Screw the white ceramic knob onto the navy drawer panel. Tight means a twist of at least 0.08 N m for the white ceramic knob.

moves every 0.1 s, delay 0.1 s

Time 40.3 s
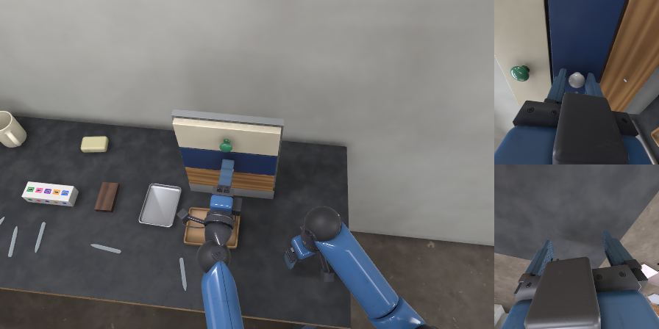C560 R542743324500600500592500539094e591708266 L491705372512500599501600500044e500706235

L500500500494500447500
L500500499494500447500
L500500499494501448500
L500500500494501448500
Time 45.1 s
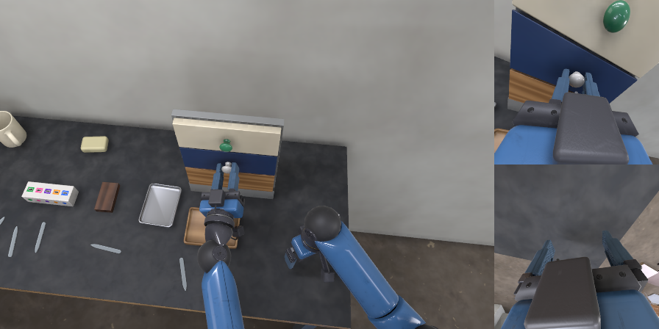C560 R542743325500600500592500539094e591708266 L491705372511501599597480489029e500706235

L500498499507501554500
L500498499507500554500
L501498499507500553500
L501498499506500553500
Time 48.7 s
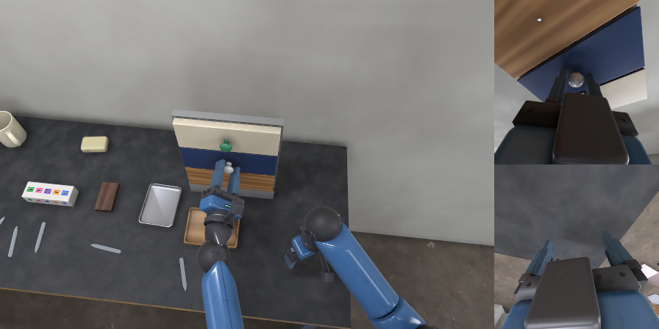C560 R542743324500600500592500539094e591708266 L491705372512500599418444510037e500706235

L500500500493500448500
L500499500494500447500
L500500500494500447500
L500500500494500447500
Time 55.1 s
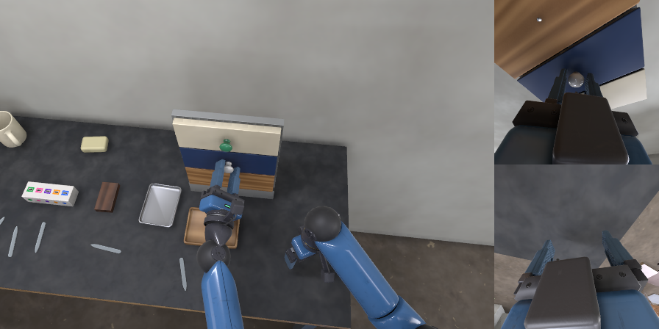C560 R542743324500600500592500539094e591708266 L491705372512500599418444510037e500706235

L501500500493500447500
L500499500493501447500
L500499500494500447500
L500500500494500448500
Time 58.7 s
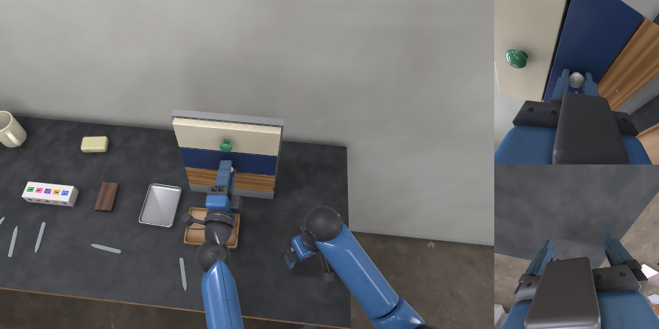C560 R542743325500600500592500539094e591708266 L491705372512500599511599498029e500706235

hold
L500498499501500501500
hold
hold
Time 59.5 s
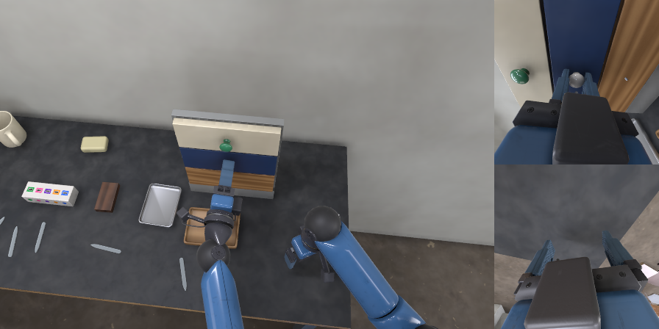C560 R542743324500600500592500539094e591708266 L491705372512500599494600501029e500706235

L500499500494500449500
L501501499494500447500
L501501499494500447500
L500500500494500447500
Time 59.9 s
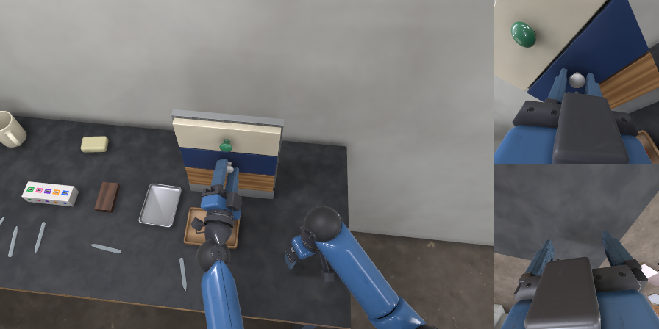C560 R542743324500600500592500539094e591708266 L491705372512500599566575492037e500706235

L500500500493500447500
L500500500493500447500
L500500500494500447500
L501500500494500447500
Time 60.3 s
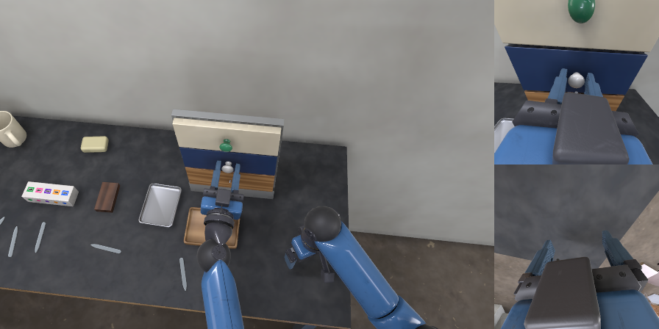C560 R542743324500600500592500539094e591708266 L491705372512500599599503488037e500706235

L501499499494501447500
L500499499494500447500
L499500500494500448500
L500500500494500447500
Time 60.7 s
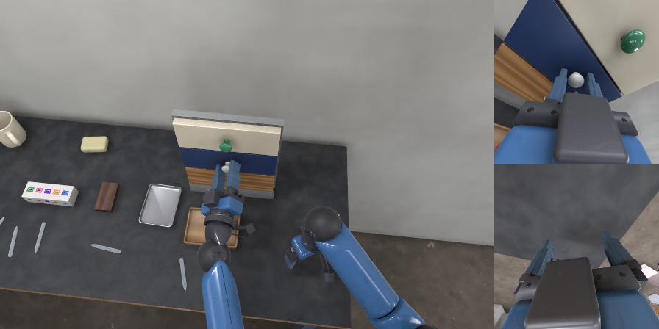C560 R542743324500600500592500539094e591708266 L491705372512500599569429492037e500706235

L500499500494500447500
L501499500494501447500
L501499500494501447500
L500500500493500447500
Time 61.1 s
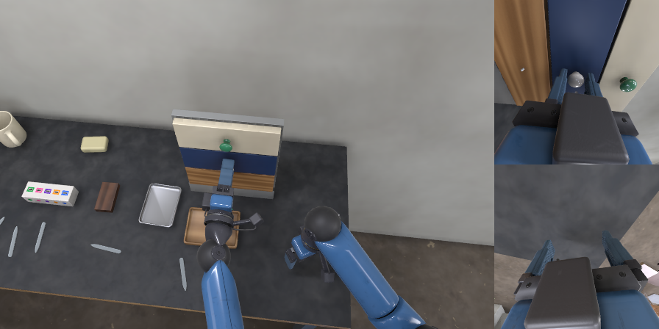C560 R542743324500600500592500539094e591708266 L491705372512500599495400500037e500706235

L500499500493500447500
L500499499494500447500
L500500499494500447500
L500500500494500448500
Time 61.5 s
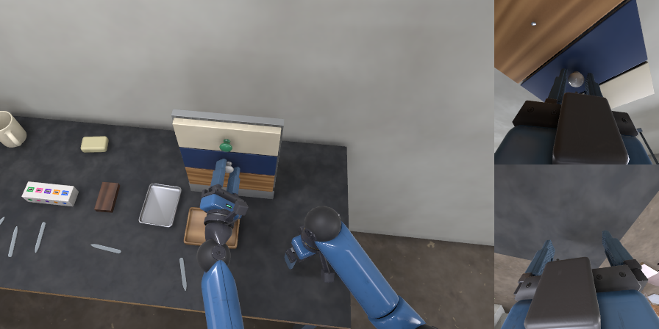C560 R542743324500600500592500539094e591708266 L491705372512500599424436509037e500706235

L500499500494500448500
L500499500494500447500
L500500500493500447500
L500500500493500447500
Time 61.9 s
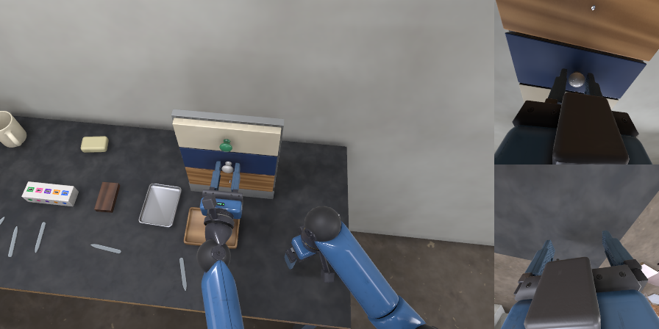C560 R542743324500600500592500539094e591708266 L491705372512499599401502512037e500706235

L500499500494500447500
L500500500494500450490
L500500500496500468500
L500500499499500491500
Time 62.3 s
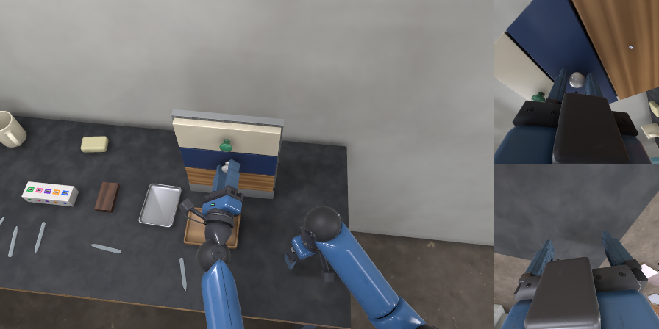C560 R542743324500600500592500539094e591708266 L491705372512500599437577508037e500706235

L500500499503500519500
L500499500505500543500
L500499500506500552496
L500499500507500554500
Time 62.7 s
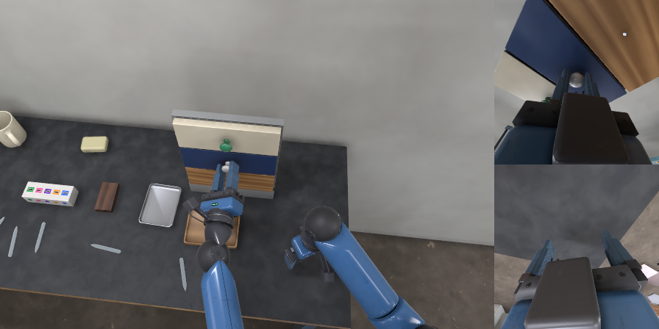C560 R542743324500600500592500539094e591708266 L491705372512500599412547511029e500706235

L500499500507500554500
L500499500507500553500
L500499500507500553500
L500499500506500554500
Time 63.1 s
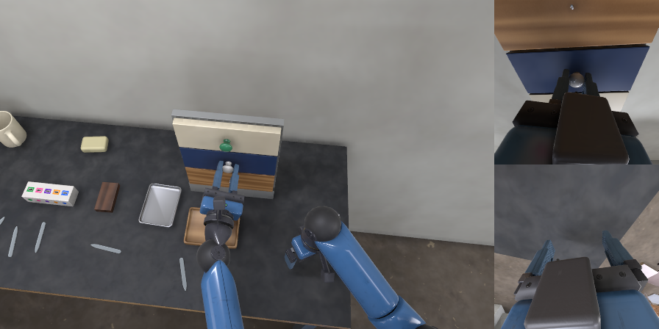C560 R542743324500600500592500539094e591708266 L491705372512500599406467511029e500706235

L500499500506500554500
L500499500507500553500
L500499500507500553500
L500499500507500554500
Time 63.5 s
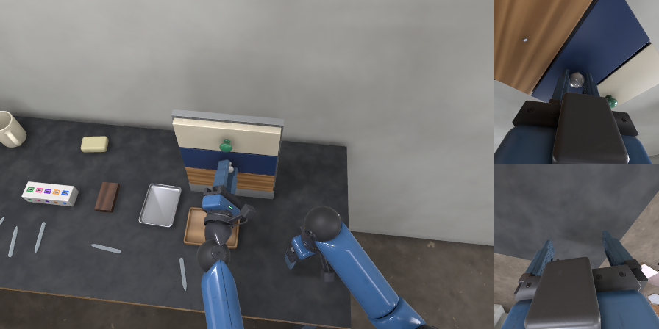C560 R542743324500600500592500539094e591708266 L491705372512500599462408505029e500706235

L500498500507500554500
L500498500507500553500
L500498500507500553500
L500498500507500554500
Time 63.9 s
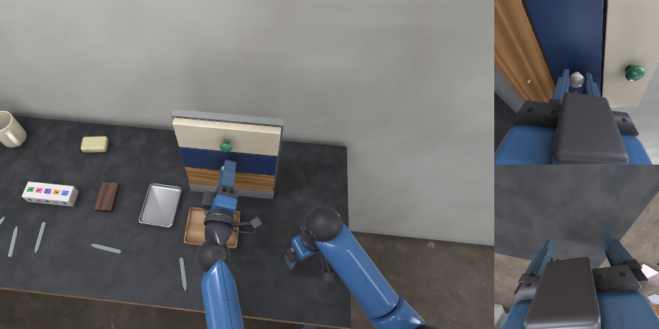C560 R542743324500600500592500539094e591708266 L491705372512501599532405497029e500706235

L500498500507500553500
L500498500507500553500
L500498500507501554500
L500498500507501554500
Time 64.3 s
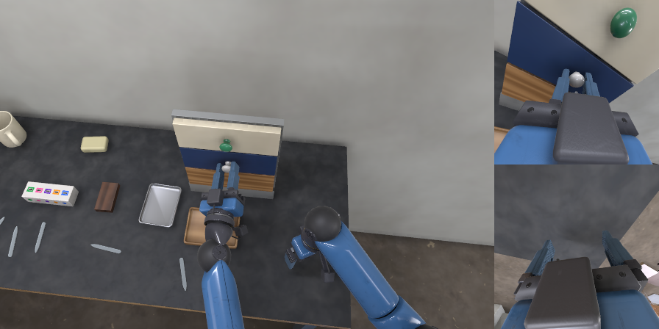C560 R542743325500600500592500539094e591708266 L491705372511500599595470489029e500706235

L500498499507500553500
L500498499507500553500
L500498499507500554500
L500498499507500554500
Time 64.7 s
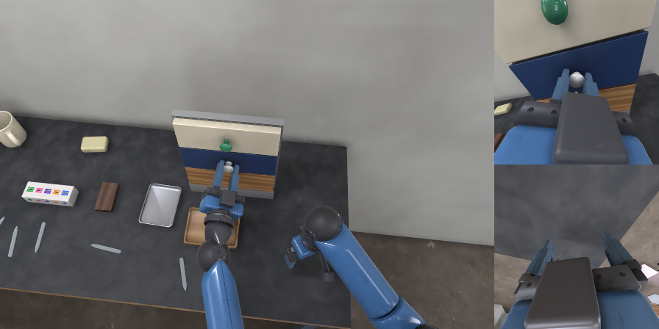C560 R542743325500600500592500539094e591708266 L491705372512500599586550490029e500706235

L500498499507500553500
L500498499507500553500
L500498499507500554500
L500498499506500550500
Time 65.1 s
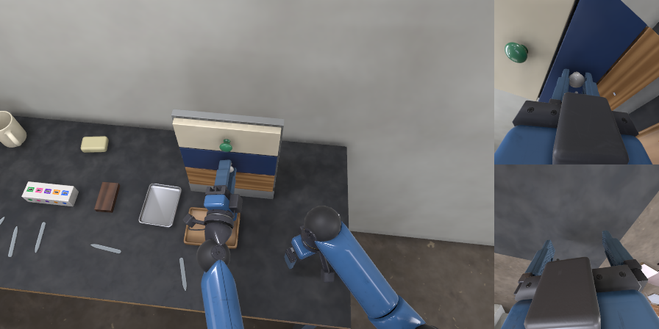C560 R542743325500600500592500539094e591708266 L491705372512500599521598497029e500706235

L500498499504500531500
hold
hold
hold
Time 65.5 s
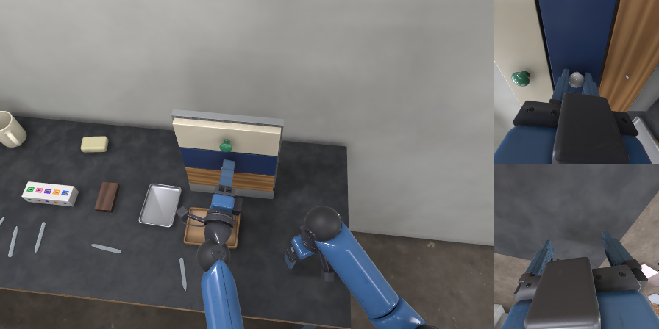C560 R542743325500600500592500539094e591708266 L491705372512500599483599502029e500706235

L500498500501500498514
L500498500500500493508
L500498500497500475500
L500499500495500457500
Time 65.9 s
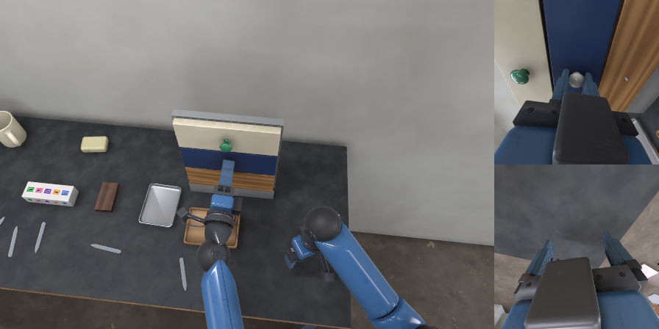C560 R542743324500600500592500539094e591708266 L491705372512500599493600501029e500706235

L501500499494500449500
L501501499494500447500
L501500500494500447500
L500500500494500447500
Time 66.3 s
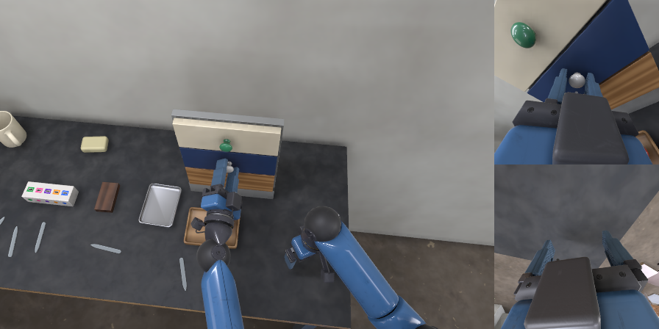C560 R542743324500600500592500539094e591708266 L491705372512500599565575492037e500706235

L500500500493500447500
L500501500493500447500
L500500499494500447500
L500499499494500447500
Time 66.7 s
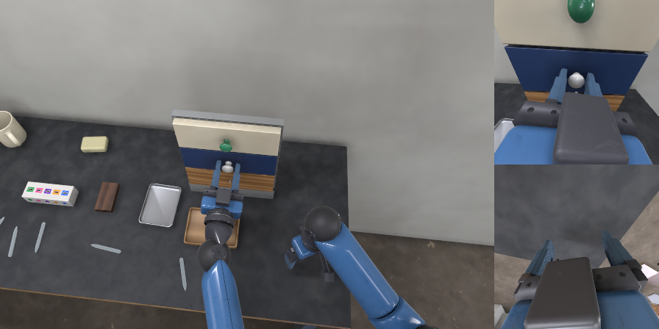C560 R542743324500600500592500539094e591708266 L491705372512500599599503488037e500706235

L500499500494500447500
L501500500494501447500
L501500500494501447500
L500499500494500447500
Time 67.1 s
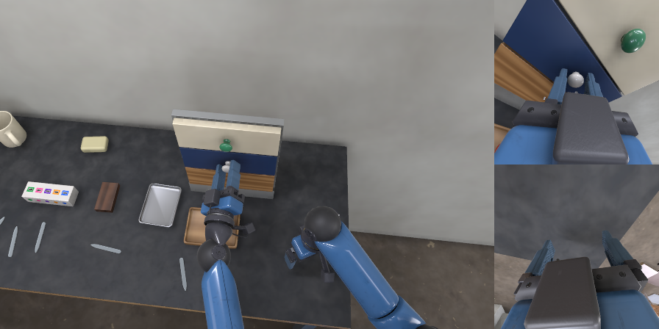C560 R542743324500600500592500539094e591708266 L491705372512500599570429491037e500706235

L500499500494500447500
L500500500494500448500
L500500500493500448500
L500499500493500447500
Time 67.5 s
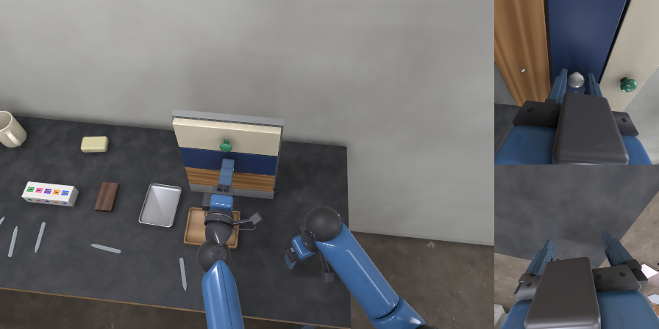C560 R542743324500600500592500539094e591708266 L491705372512500599496400500037e500706235

L500499499494500447500
L500500499494500447500
L500500500494500447500
L500499500494500447500
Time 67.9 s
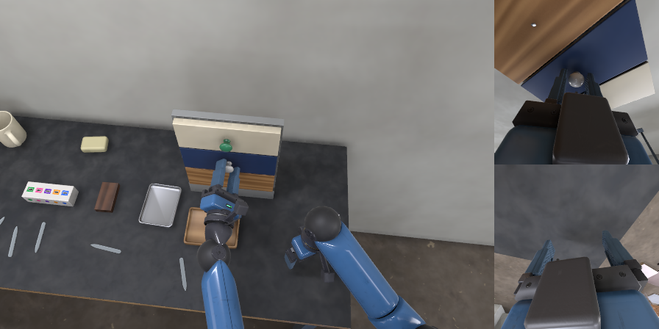C560 R542743324500600500592500539094e591708266 L491705372512500599425435509037e500706235

L500499500494500447500
L500500500494500447500
L500500500494500447500
L500499500494500447500
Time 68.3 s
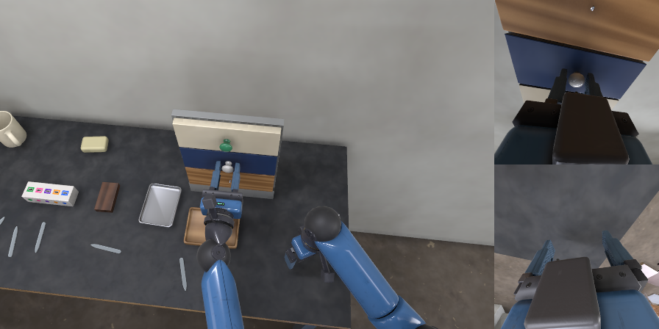C560 R542743324500600500592500539094e591708266 L491705372512500599401512512037e500706235

L500499500493500447500
L500500500494500451489
L500500499496500468500
L501500499499500490500
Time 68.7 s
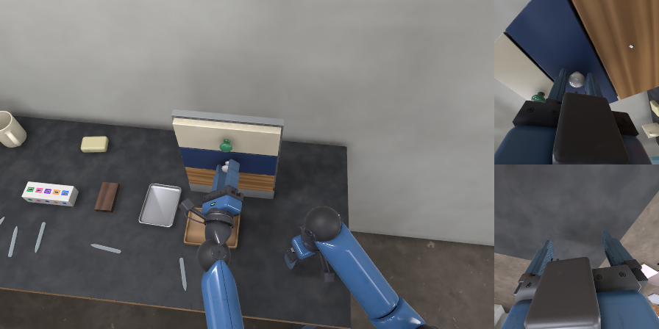C560 R542743324500600500592500539094e591708266 L491705372512500599436577508037e500706236

L500499500503500519500
L501499500505500543500
L501499500506500553500
L501499500506500554496
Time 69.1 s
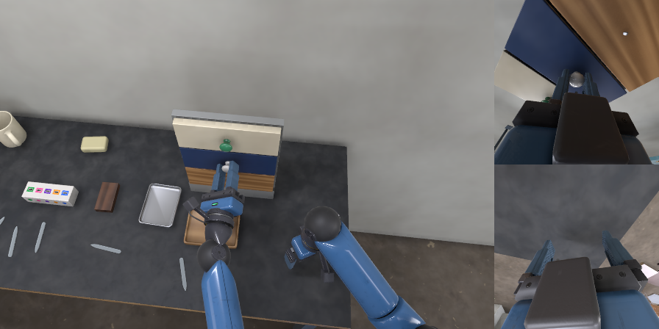C560 R542743324500600500592500539094e591708266 L491705372512500599412547510029e500706235

L500499500506500553500
L500499500507500553500
L500499500507500554500
L500499500506500554500
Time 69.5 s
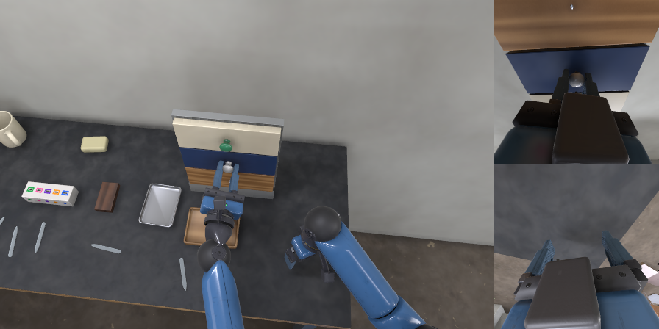C560 R542743324500600500592500539094e591708266 L491705372512500599407466511029e500706235

L500499500506500554500
L500499500507500553500
L500499500507500553500
L500499500506500554500
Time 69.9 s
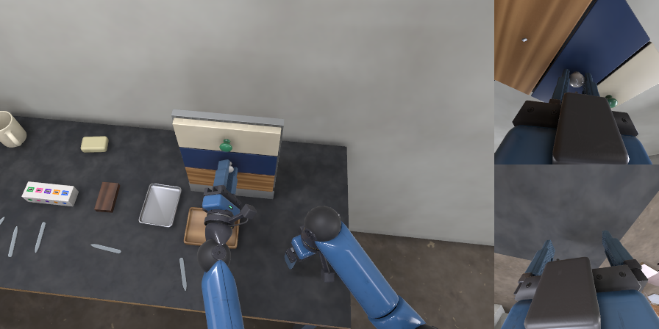C560 R542743324500600500592500539094e591708266 L491705372512500599462408504029e500706235

L500499500507500554500
L500499500507500553500
L500498500507500553500
L500498500507500554500
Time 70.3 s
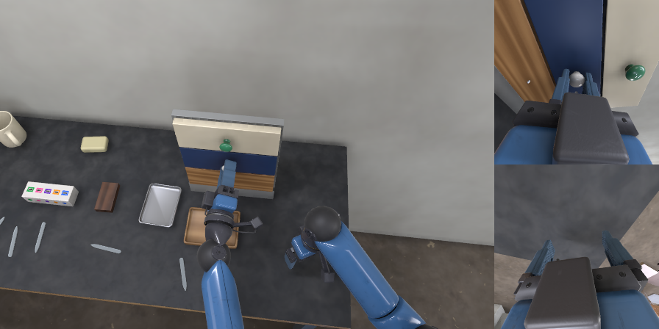C560 R542743324500600500592500539094e591708266 L491705372512500599542409495029e500706235

L500498500507500554500
L500498500507500553500
L500498500507500554500
L500498500507500553500
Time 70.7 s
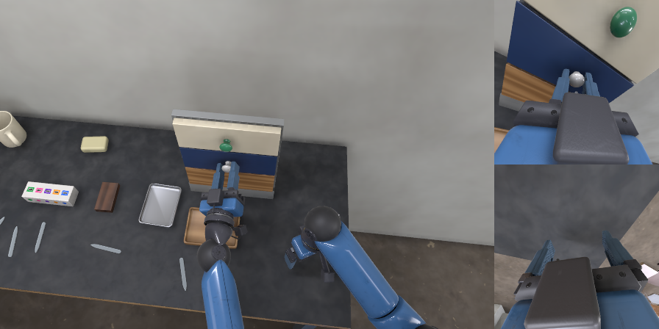C560 R542743325500600500592500539094e591708266 L491705372512500599595471489029e500706235

L500498500507500553500
L500498500507500554500
L500498500507500554500
L501498500506500553500
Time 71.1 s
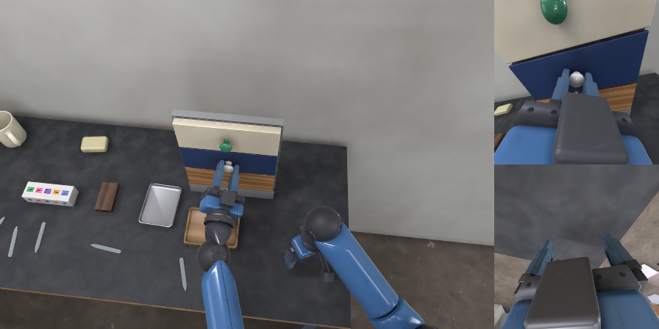C560 R542743325500600500592500539094e591708266 L491705372512500599585551490029e500706235

L501498500506500553500
L501498499507500554500
L501498499507500554500
L501498499506500550500
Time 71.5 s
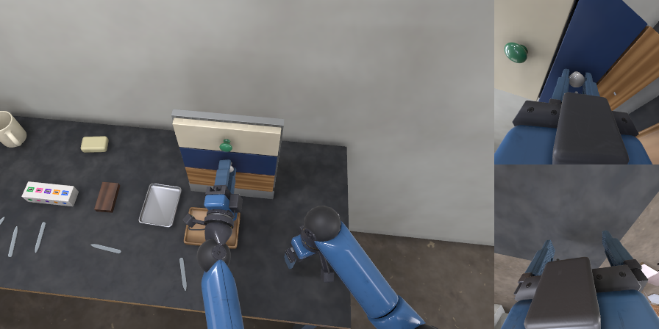C560 R541743325500600500592500539094e591708266 L491705372512500599520598497029e500706235

L501498499504500531500
hold
hold
hold
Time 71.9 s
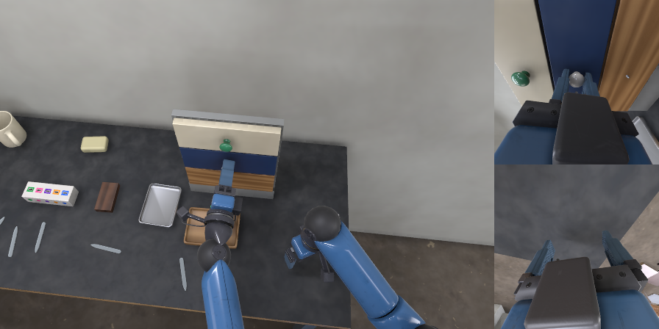C560 R542743325500600500592500539094e591708266 L491705372511500599483599502029e500706235

L501499500500501498515
L501499500500501493508
L501499500498500475500
L501499500495500457500
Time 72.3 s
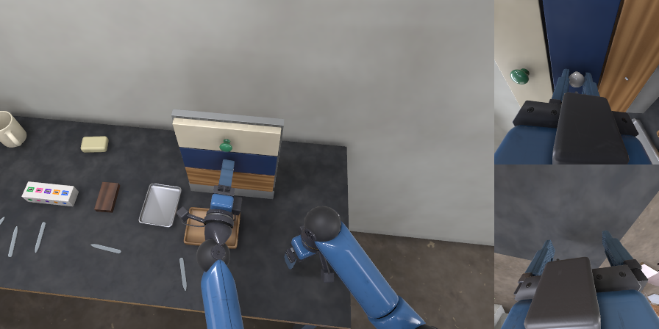C560 R542743324500600500592500539094e591708266 L491705372512500599493600501029e500706236

L501499500494500449500
L500500500494500447500
L500500499494500447500
L499500499494500447500
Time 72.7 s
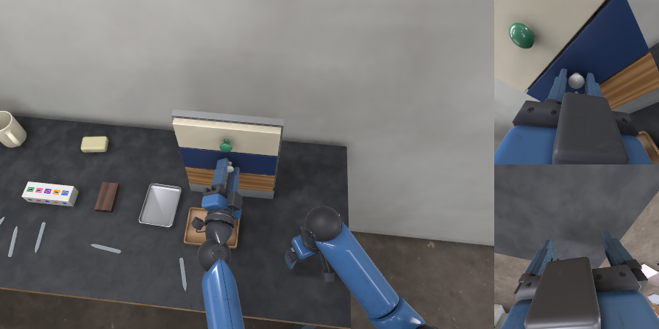C560 R542743324500600500592500539094e591708266 L491705372512500599565575492037e500706236

L500500500494500447500
L500500500493500447500
L500499500493501448500
L500499500494501447500
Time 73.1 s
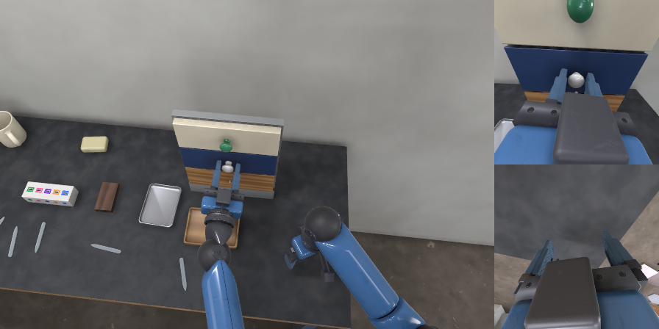C560 R542743324500600500592500539094e591708266 L491705372512500599599504488037e500706236

L500500500494500447500
L500500500494500447500
L500499499494500447500
L500499499493500447500
